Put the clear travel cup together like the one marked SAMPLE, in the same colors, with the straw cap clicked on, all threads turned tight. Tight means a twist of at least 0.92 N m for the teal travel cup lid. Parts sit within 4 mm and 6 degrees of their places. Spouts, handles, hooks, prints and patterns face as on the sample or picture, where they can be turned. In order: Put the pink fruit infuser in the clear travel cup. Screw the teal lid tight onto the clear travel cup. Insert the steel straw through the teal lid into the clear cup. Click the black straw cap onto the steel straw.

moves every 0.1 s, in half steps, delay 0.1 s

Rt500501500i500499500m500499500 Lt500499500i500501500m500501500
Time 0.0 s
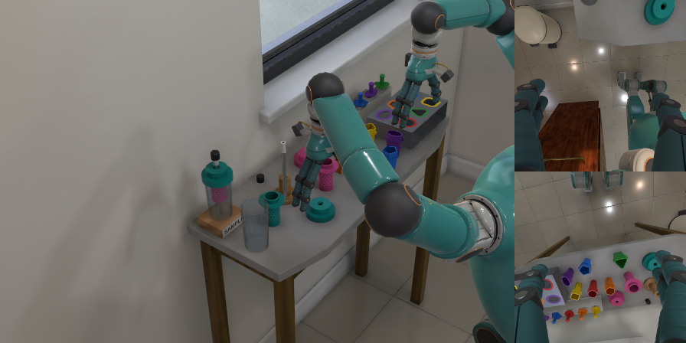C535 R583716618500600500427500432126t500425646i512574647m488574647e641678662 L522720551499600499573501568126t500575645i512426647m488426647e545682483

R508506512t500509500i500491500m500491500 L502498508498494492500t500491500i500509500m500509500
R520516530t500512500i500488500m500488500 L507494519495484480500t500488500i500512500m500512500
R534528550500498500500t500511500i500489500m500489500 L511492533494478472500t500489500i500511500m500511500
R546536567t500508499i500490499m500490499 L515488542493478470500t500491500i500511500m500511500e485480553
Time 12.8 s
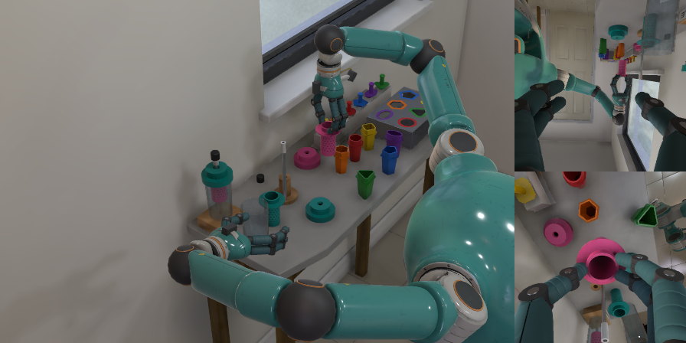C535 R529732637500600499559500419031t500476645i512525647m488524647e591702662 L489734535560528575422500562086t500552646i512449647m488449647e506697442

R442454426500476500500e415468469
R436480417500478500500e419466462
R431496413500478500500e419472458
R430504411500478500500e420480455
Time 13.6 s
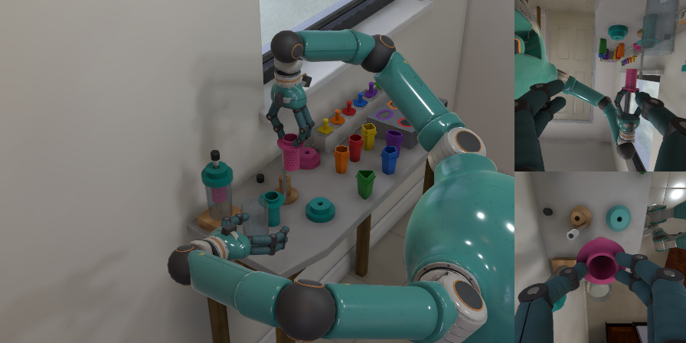C535 R503725604500600500582500443031t500476645i512525647m488524647e560692646 L489734535560528575422500562086t500552646i512449647m488449647e506697442

R431510413500476500500e426498426
R435512415500476500500e435502424
R445512428499478503500e448504434
R457508445499480503500e463504449
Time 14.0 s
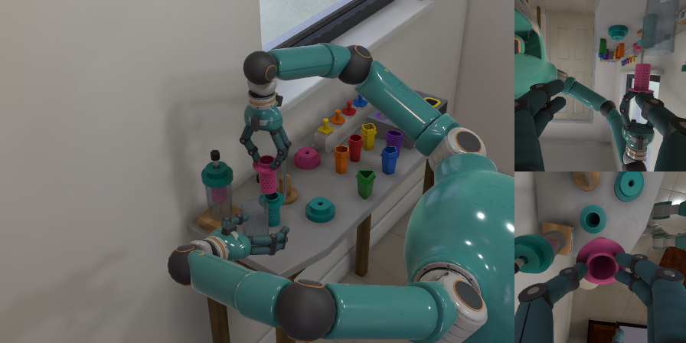C535 R487727583501600500592499460031t500476645i512525647m488524647e541692626 L489734535560528575422500562086t500552646i512449647m488449647e506697442

R478504471498486501500
hold
hold
hold
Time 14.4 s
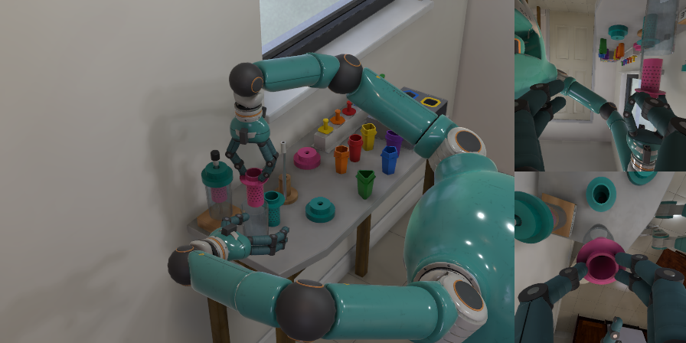C535 R483728577500600500595500468031t500476645i512525647m488524647e539692622 L489734535560528575422500562086t500552646i512449647m488449647e506697442

R495518498
R490538498
R493554499
R496558500
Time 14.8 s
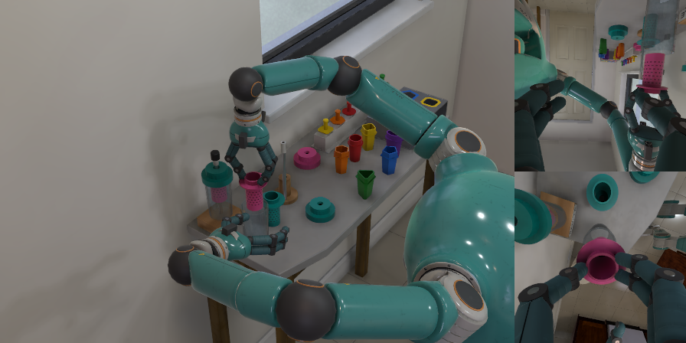C535 R482732577500600500595500468031t500476645i512525647m488524647e538694623 L489734535560528575422500562086t500552646i512449647m488449647e506697442

R497552499
R498540501e499510507
R498522501e502502504
Re501502502
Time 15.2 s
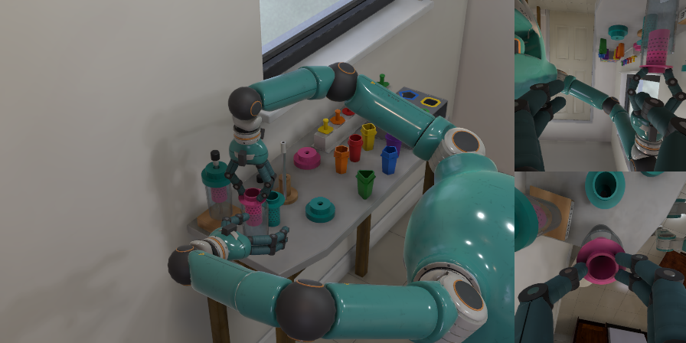C535 R481743577500600500595500468031t500476645i512525647m488524647e537699625 L489734535560528575422500562086t500552646i512449647m488449647e506697442

hold
hold
R502512504
R505526506 L500500500
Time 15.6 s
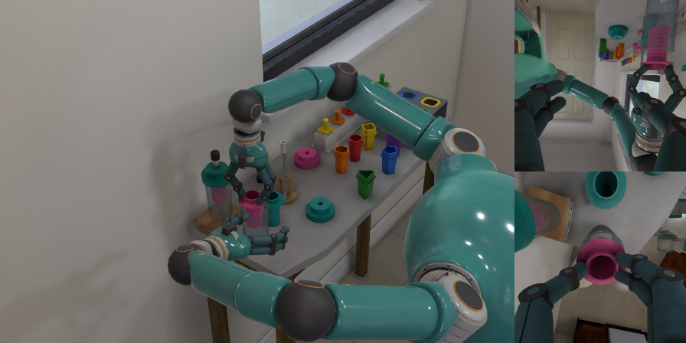C535 R481745577500600499595500468031t500476645i512525647m488524647e537699626 L489734535560528575422500562086t500552646i512449647m488449647e506697442

R505526506
R501518502
R500510500
R500504500501500497500
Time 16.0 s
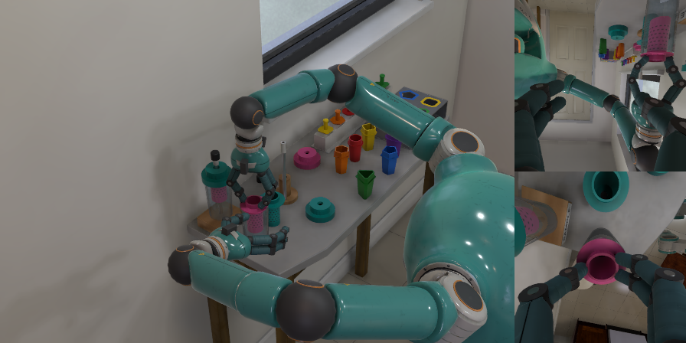C535 R482749578500600499595500468031t500476645i512525647m488524647e537701628 L489734535560528575422500562086t500552646i512449647m488449647e506697442

hold
R500500500500500500500
hold
hold
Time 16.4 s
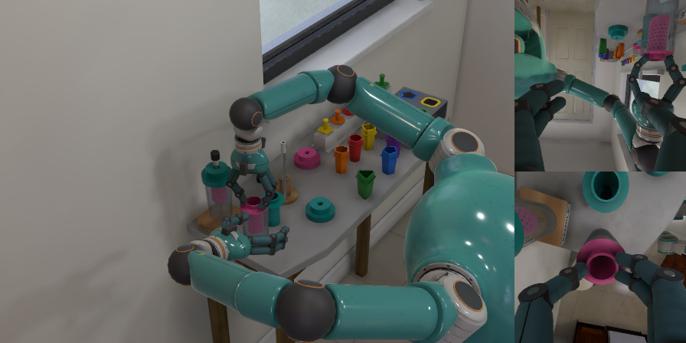C535 R482750578501600500595499468031t500476645i512525647m488524647e537702628 L489734535560528575422500562086t500552646i512449647m488449647e506697442

Rt500511496i500491497m500491497
Rt500504499i500497499m500497499
Rt500499500i500501500m500501500
Rt500498500i500502500m500502500
Rt500498500i500502500m500502500
hold
R500498500i500501500m500501500
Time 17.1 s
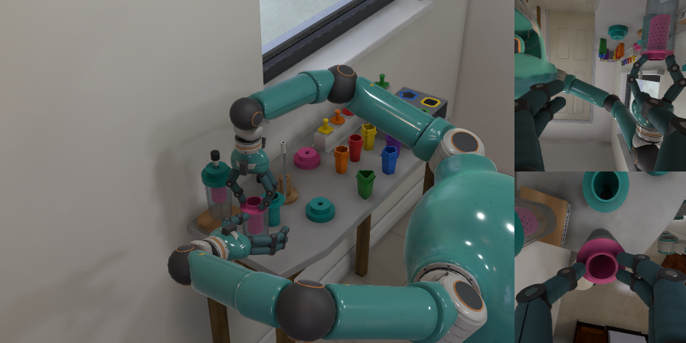C535 R482750578501600500595499468037t500474646i512528647m488527647e537702628 L489734535560528575422500562086t500552646i512449647m488449647e506697442

R500488500t500499500i500499500
R502478499
R501472497t500499500
R500472500
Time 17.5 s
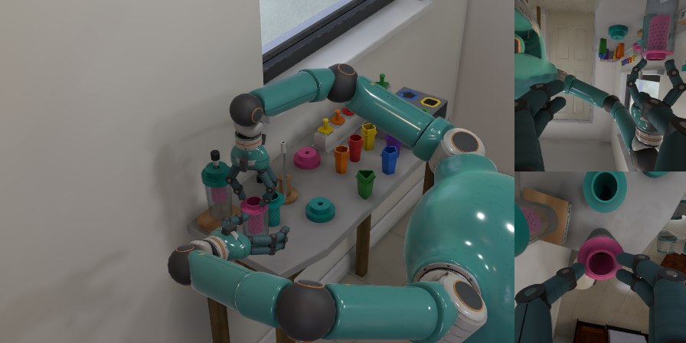C535 R482746578501600500595499468038t500473646i512527647m488527647e537701627 L489734535560528575422500562086t500552646i512449647m488449647e506697442

R500482500
R500494500
hold
hold
R520494515t500492500i500508500m500508500
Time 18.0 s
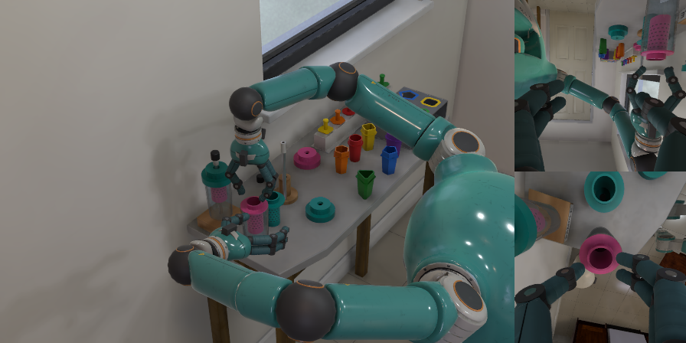C535 R482743578501600500595499468038t500472646i512527647m488527647e537699626 L489734535560528575422500562086t500552646i512449647m488449647e506697442

R545490530500498500500t500483500i500516500m500516500e535488543
R566486549t500476500i500524500m500524500
R580482555500498500500t500473500i500527500m500527500
R587482559
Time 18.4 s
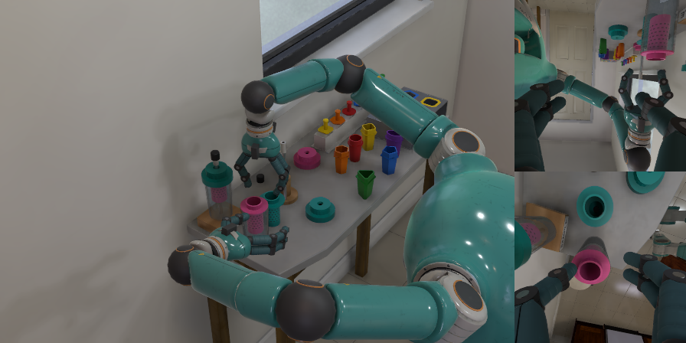C535 R491741584500600500595499469065t500458646i512540647m488540647e544698634 L489734535560528575422500562086t500552646i512449647m488449647e506697442

R587490559e576496564
R579518556500498500500
R568548548
R553574539502498499500i500501500
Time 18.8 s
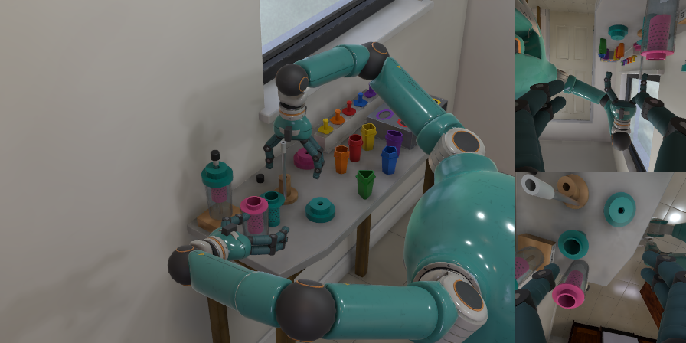C535 R509740597499600499595500470102t500440646i512559647m488559647e560698649 L489734535560528575422500562086t500552646i512449647m488449647e506697442

R543588531
R536596525e540530530
R532596523499498498500
R526582519
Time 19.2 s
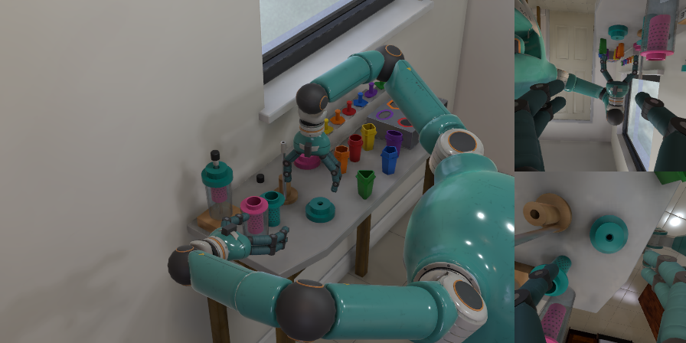C535 R519759604500600500596500471103t500439646i512560647m488560647e571705658 L489734535560528575422500562086t500552646i512449647m488449647e506697442

R519562513500498500500
R510534508
hold
hold
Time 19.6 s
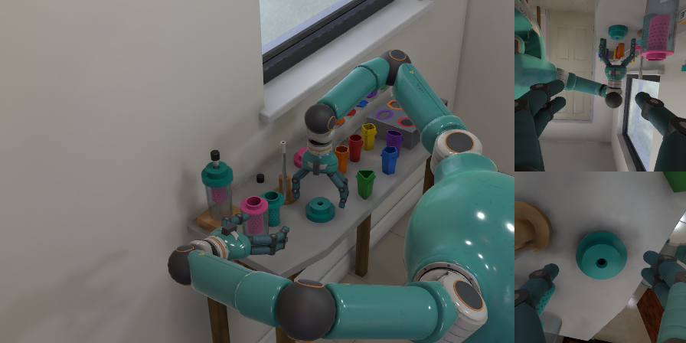C535 R524772607500600500596500472103t500439646i512560647m488560647e576710661 L489734535560528575422500562086t500552646i512449647m488449647e506697442

hold
R499514498t500505500i500496500m500496500
R500530496
R501536497i500496500
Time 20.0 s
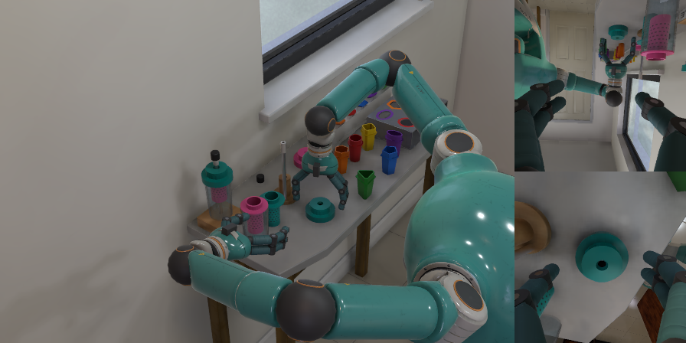C535 R524775607500600500596500472100t500441646i512558647m488558647e575710661 L489734535560528575422500562086t500552646i512449647m488449647e506697442

R499532498i500496500m500496500
R500526500t500501500i500495500m500496500
R500518500t500498500m500496500
Rt500497500i500495500m500496500
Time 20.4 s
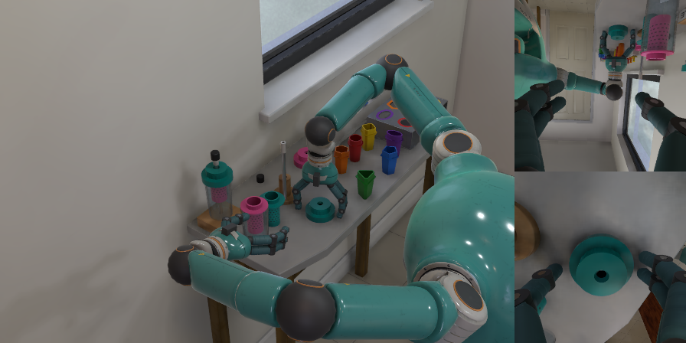C535 R524781606500600500596500472092t500444646i512553647m488554647e574713661 L489734535560528575422500562086t500552646i512449647m488449647e506697442

R500502500i500495500m500496500
Ri500495500m500496500
Ri500495500m500495500
Ri500495500m500495500
Ri500495500m500495500
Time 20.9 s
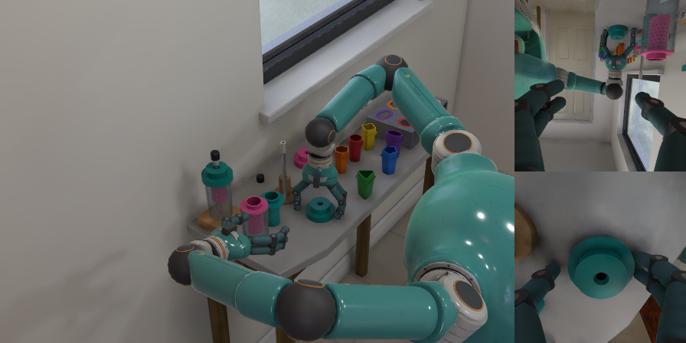C535 R524782606500600500596500472090t500441646i512547647m488549647e574714661 L489734535560528575422500562086t500552646i512449647m488449647e506697442

Ri500495500m500495500
Ri500495500m500495500
Ri500495500m500495500
Ri500495500m500495500
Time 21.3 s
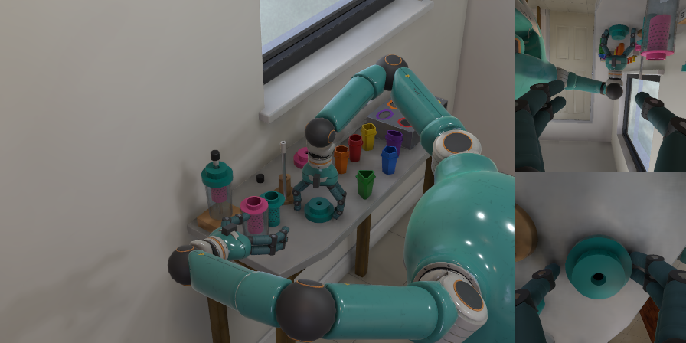C535 R524781606500600500596500472085t500441646i512543647m488544647e574714661 L489734535560528575422500562086t500552646i512449647m488449647e506697442

Ri500495500m500495500
Ri500495500m500495500
Ri500495500m500495500
Ri500495500m500495500
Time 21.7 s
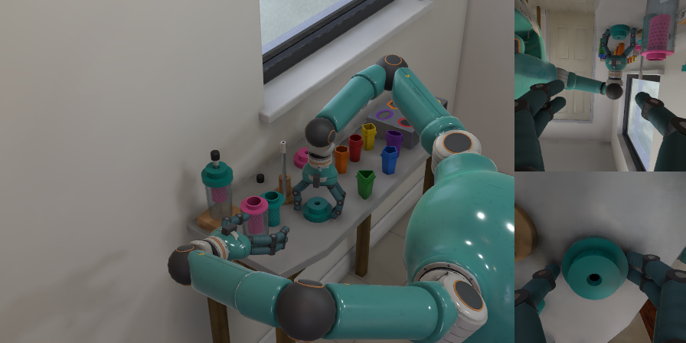C535 R524781606500600500596500472081t500441646i512538647m488539647e574714661 L489734535560528575422500562086t500552646i512449647m488449647e506697442

Ri500495500m500495500
Ri500495500m500495500
Ri500495500m500495500
Ri500495500m500495500
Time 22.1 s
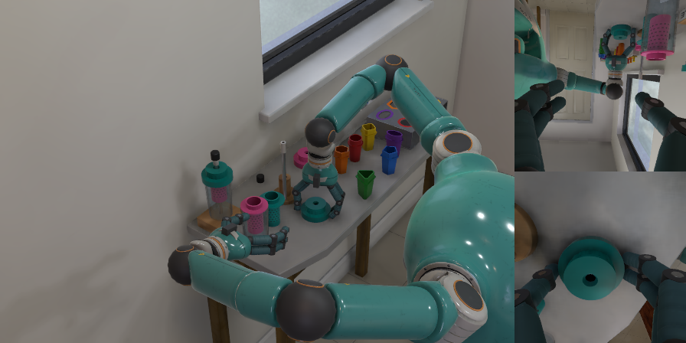C535 R524781606500600500596500472076t500441646i512534647m488534647e574714661 L489734535560528575422500562086t500552646i512449647m488449647e506697442

Ri500495500m500495500
Ri500495500m500495500
Rt500512500i500497499m500497499
R498500501t500509500
R494498501t500501500i500501500m500501500
R492498502t500496500i500501500m500501500
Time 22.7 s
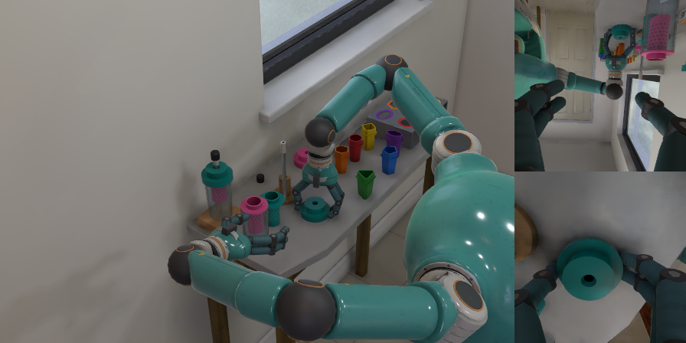C535 R524781606500600500596500472072t500443645i512532647m488532647e574714661 L489734535560528575422500562086t500552646i512449647m488449647e506697442

R489498501t500494500i500502500m500502500
R489500501t500494500i500503500m500503500
R490500502t500494500i500509500m500508500
R492500502i500519500m500519500
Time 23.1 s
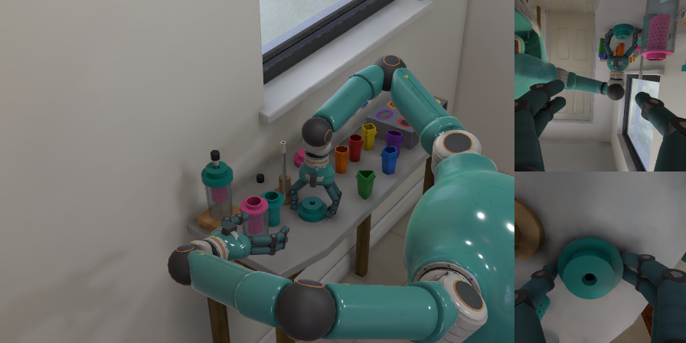C535 R522781607500600500596500472079t500438645i512534647m488534647e572714661 L489734535560528575422500562086t500552646i512449647m488449647e506697442

Rt500501500
R498500501t500506500
Rt500508500
Rt500508500
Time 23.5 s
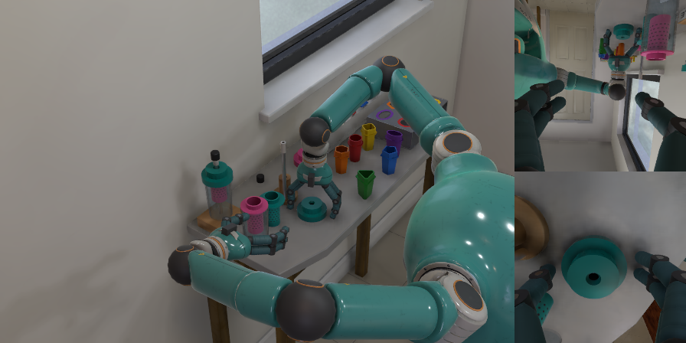C535 R521781607500600500596500472097t500437646i512551647m488551647e572714661 L489734535560528575422500562086t500552646i512449647m488449647e506697442

R498500501t500499500i500507500m500507500
R492498502t500496500i500509500m500508500e497494497
R487496501e494494496
Re497496499
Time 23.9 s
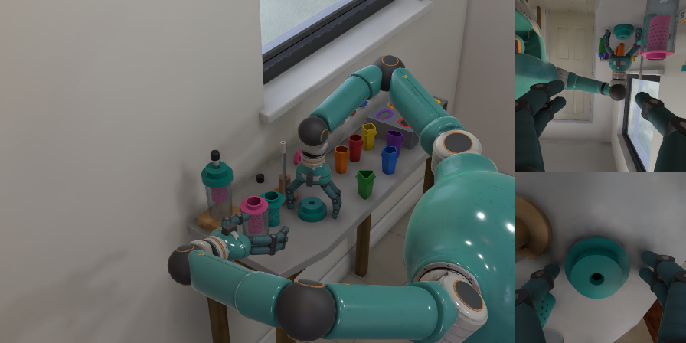C535 R519781607500600500596500472104t500439646i512560647m488559647e571713660 L489734535560528575422500562086t500552646i512449647m488449647e506697442

hold
Rm500501500
R500502500
hold
hold
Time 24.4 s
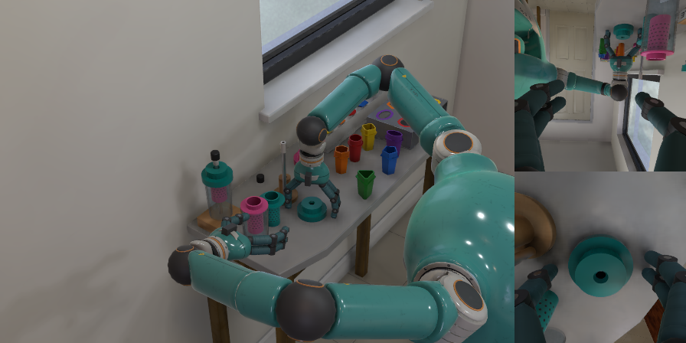C535 R519781607500600500596500472106t500438646i512561647m488561647e571713660 L489734535560528575422500562086t500552646i512449647m488449647e506697442

hold
L497498495
L493496490499498503500
L490494483498494505500
L487490477498494505500
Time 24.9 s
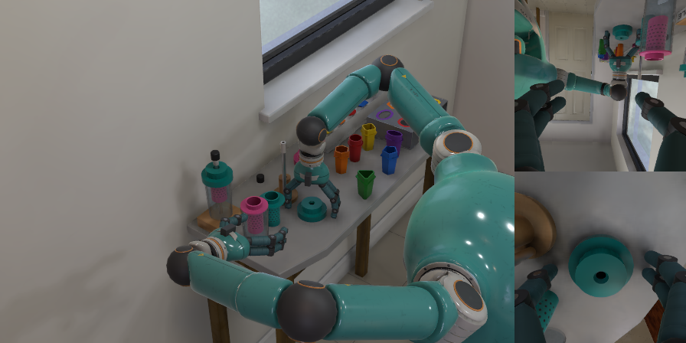C535 R519781607500600500596500472106t500438646i512561647m488561647e571713660 L488733533558530576421499561086t500552646i512449647m488449647e507697440

L485488472496494506500e517488484
L480488465497492508500e519486480
L480484461497490508500e522490472
L476484454497488508500e526492466
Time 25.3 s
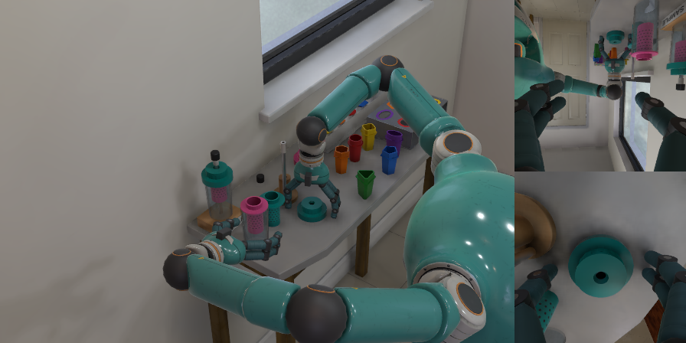C535 R519781607500600500596500472106t500438646i512561647m488561647e571713660 L484731527553534578418496557086t500552646i512449647m488449647e510695437

L477484449497486508500e529494462
L477484445499486507500e528500461
L478484442499486507500e530502460
L478486438501486506500e529508458
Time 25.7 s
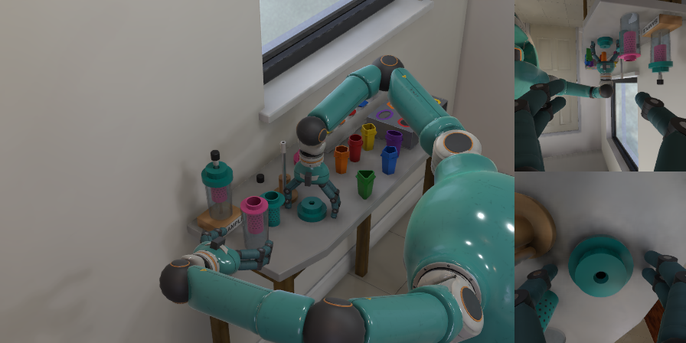C535 R519781607500600500596500472106t500438646i512561647m488561647e571713660 L479727516542538583413492548086t500552646i512449647m488449647e516694429

L480488437503486505500e528516456
L480494437502484504500e528520456
L481498440503486503500e524524461
L486502445504488500500e522530461
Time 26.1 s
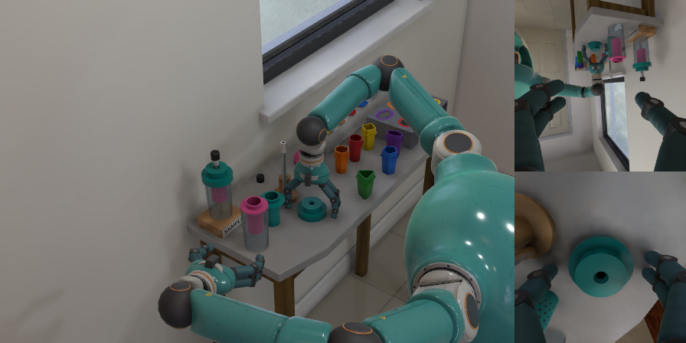C535 R519781607500600500596500472106t500438646i512561647m488561647e571713660 L474725502531538587408488537086t500552646i512449647m488449647e522697419

L487510449506488499500e517540461
L489516457507490497500e513546466
L489522467506494495500e505548473
L492524477506496495500e499552478
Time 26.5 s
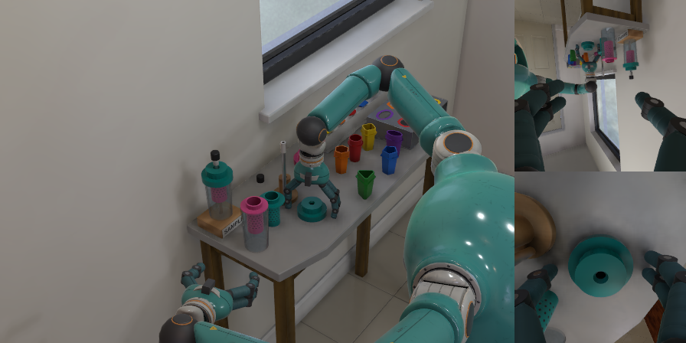C535 R519781607500600500596500472106t500438646i512561647m488561647e571713660 L470728491524532592405488529086t500552646i512449647m488449647e526708409

L494528487508498494500e492554484
L496532500508502494500e484558490
L498532514507506492500e476552500
L500532524507508492500e474550505
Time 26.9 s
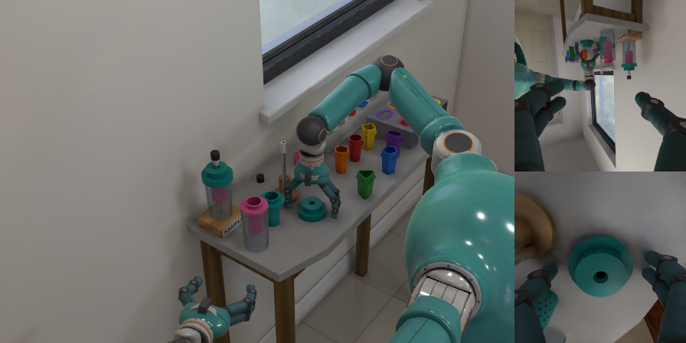C535 R519781607500600500596500472106t500438646i512561647m488561647e571713660 L469733490525526593404491528086t500552646i512449647m488449647e525717407

L502532532506510493500e468548512
L504530542504512494500e464542519
L506526548502514495500e463538521
L509522553500514496500e463532526
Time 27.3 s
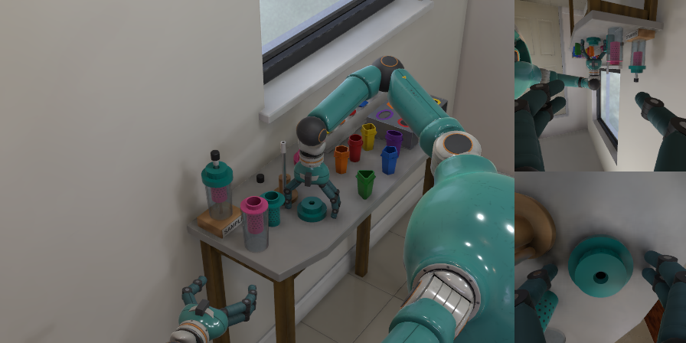C535 R519781607500600500596500472106t500438646i512561647m488561647e571713660 L470741499535521591407495537086t500552646i512449647m488449647e516730411

L512522556498514496500e460528532
L513520558498516496500e462522533
L515514557497516499500e463514535
L518512553496516500500e464510536
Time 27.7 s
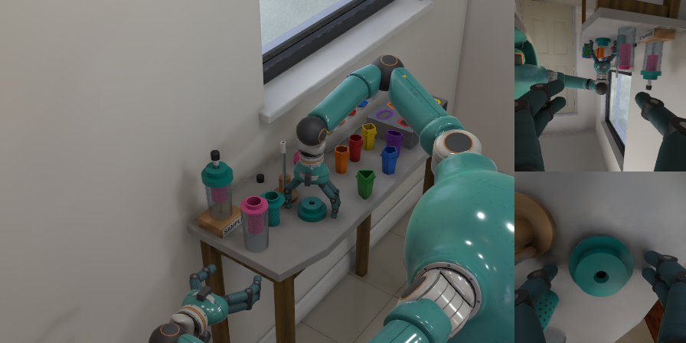C535 R519781607500600500596500472106t500438646i512561647m488561647e571713660 L473745511546521586412498548086t500552646i512449647m488449647e507735418

L519508551496516500500e469506534
L519510546496514500500e469502534
L517508541495512503500e476500529
L514504535495510503500e482500524
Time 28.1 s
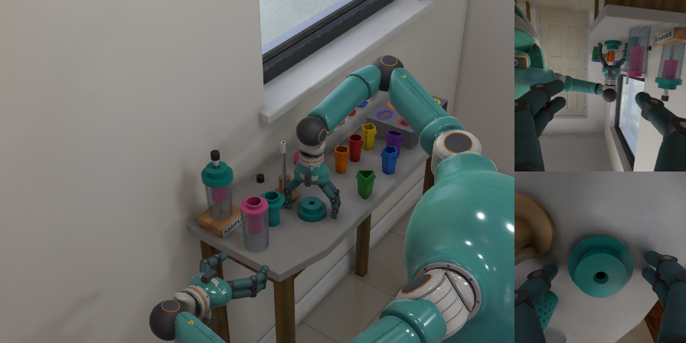C535 R519781607500600500596500472106t500438646i512561647m488561647e571713660 L477747520555524580417499556086t500552646i512449647m488449647e502736424

L514504531496508502500e482500524
L511504524496508502500e488494517
L508502518496506502500
L505500511498504501500
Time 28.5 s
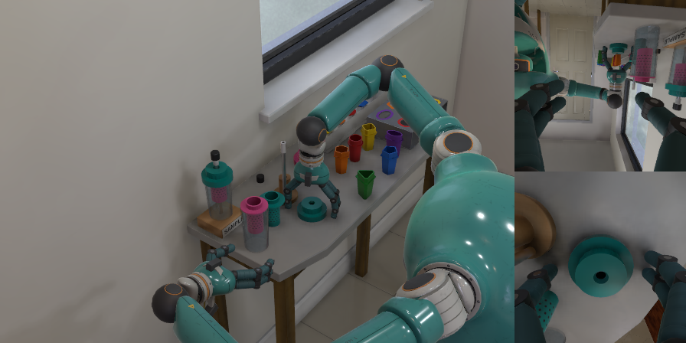C535 R519781607500600500596500472106t500438646i512561647m488561647e571713660 L480748526559527576421500561086t500552646i512449647m488449647e498735429

L504500505
hold
L500500500
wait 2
Rt500505500i500496500m500496500
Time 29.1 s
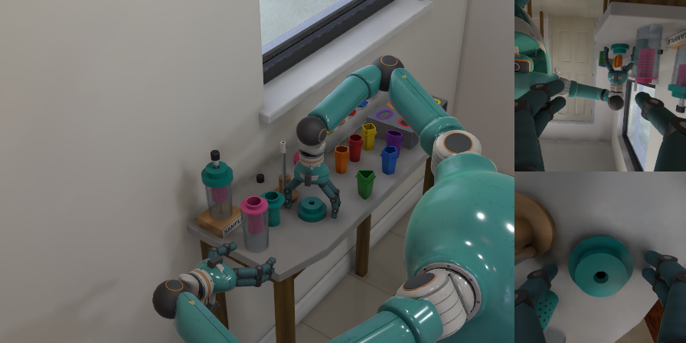C535 R519781607500600500596500472105t500439646i512561647m488560647e571713660 L481748527560527575422500562086t500552646i512449647m488449647e497735430

hold
Rt500505500i500496500m500496500
Ri500496500m500496500
Ri500496500m500496500
Rt500502500i500496500m500496500
Rt500503500i500496500m500496500
Rt500503500i500495500m500496500
Rt500503500m500496500
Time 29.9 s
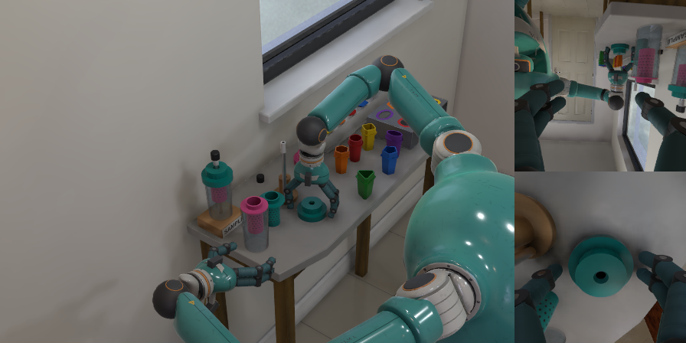C535 R519781607500600500596500472091t500445645i512553647m488553647e571713660 L481748527560527575422500562086t500552646i512449647m488449647e497735430

Rt500503500i500495500m500495500
Rt500503500i500495500m500495500
Rt500503500i500495500m500495500
Rt500504500i500495500m500495500
Rt500504500i500495500m500495500
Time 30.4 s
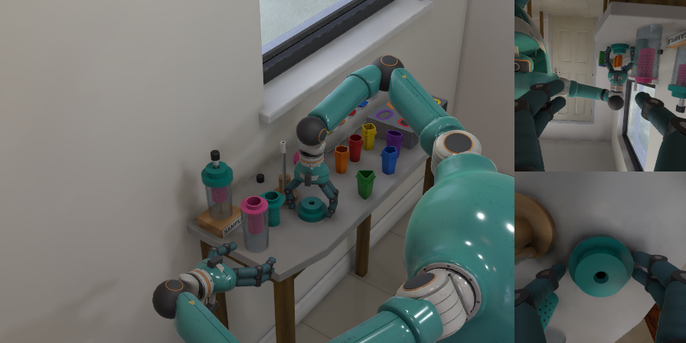C535 R519781607500600500596500472081t500449645i512547647m488547647e571713660 L481748527560527575422500562086t500552646i512449647m488449647e497735430

Rt500504500i500495500m500495500
Rt500504500i500495500m500495500
Rt500499500i500500499m500495500
Rt500510500i500493500m500493500
Rt500524497i500483498m500483498
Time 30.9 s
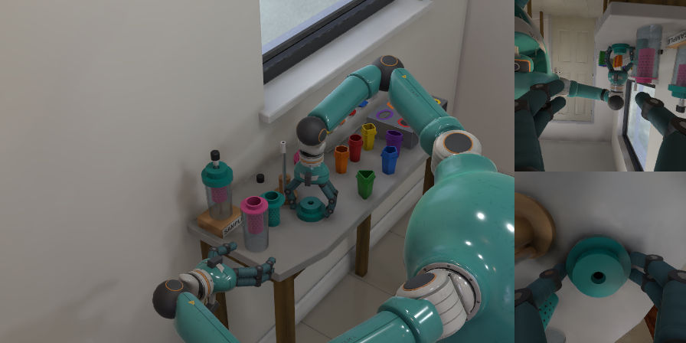C535 R519781607500600500596500472074t500451645i512542646m488541647e571713660 L481748527560527575422500562086t500552646i512449647m488449647e497735430

Rt500538492i500473495m500474495
Ri500473495m500473494
Rt500538491i500470494m500470493
Rt500537491m500469493
hold
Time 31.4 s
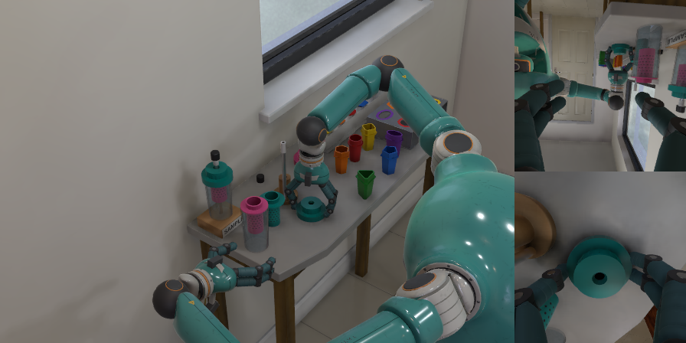C535 R519781607500600500596500472069t500455645i512541647m488541647e571713660 L481748527560527575422500562086t500552646i512449647m488449647e497735430

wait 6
R500472500500494500500 L494500525
R500442500500486500500 L485504553
R499418498500480500500 L479512578
R497402495500476500500e502464490 L474522591
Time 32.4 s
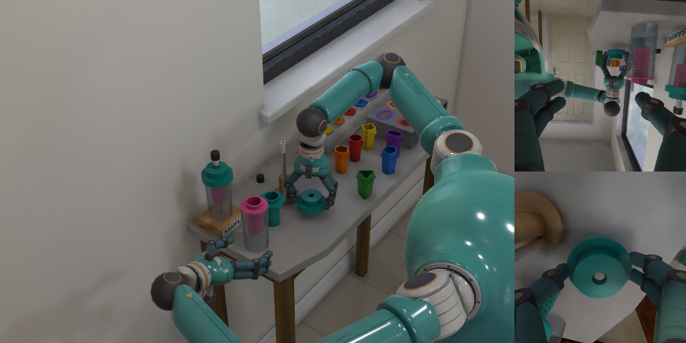C535 R519773607500600500598500479069t500455645i512541647m488541647e572711660 L478748535560527575422500562086t500552646i512449647m488449647e495737435

R493394490500474500500e493462485 L474536591
R489392485500474500500e485462481 L476550588
R479400474500474500500e470462472 L484560584
R471410461500474500500 L495564579
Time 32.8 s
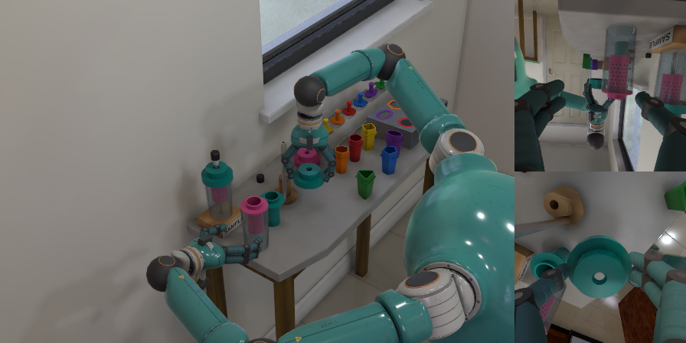C535 R517750605499600500600501498069t500455645i512541647m488541647e571704657 L473757554561527575422500563086t500552646i512449647m488449647e487743453

R455442439500474500500 L508550565
R441476424500474500500 L516534550
R433500416500474500500e417494435 L513516527
R432510415500474500500e421498428 L504504509
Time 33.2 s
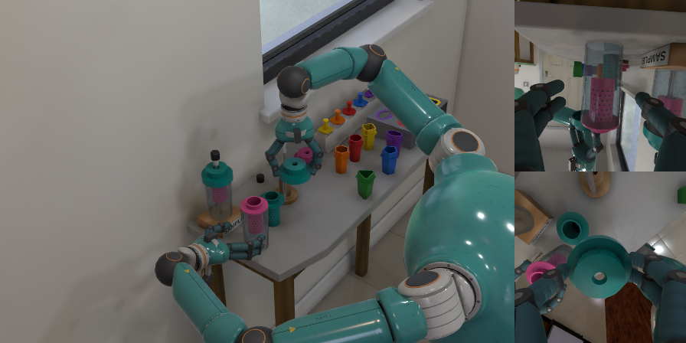C535 R506739591500600500598500518069t500455645i512541647m488541647e557698647 L475767567560527575422500563086t500552646i512449647m488449647e486749465

R435516415500474500500e426502424
R436518419500474500500e435506426
R446516430499474503500
R459514449499476503500
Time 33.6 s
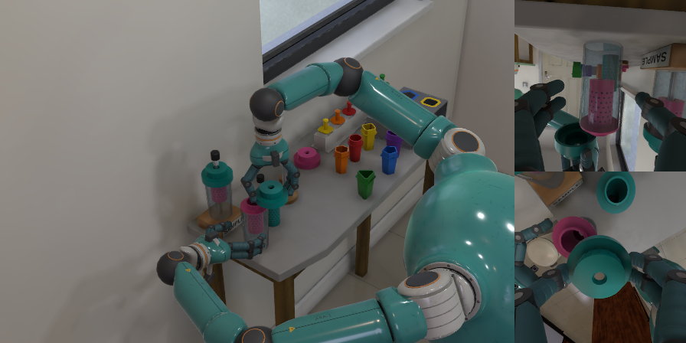C535 R492743573501600500593499537069t500455645i512541647m488541647e540699631 L475767568560527575422500562086t500552646i512449647m488449647e486749465

R479508472498486501500
hold
hold
hold
